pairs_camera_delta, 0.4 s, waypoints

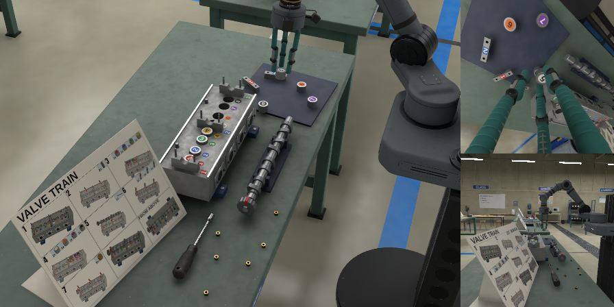R 160 -272 2079, -8 84 54, 82 36 -44, 37. Base. Camera 1320, 1 -75 -66

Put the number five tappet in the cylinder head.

position x=-110 y=+37 z=-116 rotation rx=+3.7 ry=+8.2 rz=+3.2 grip=-6
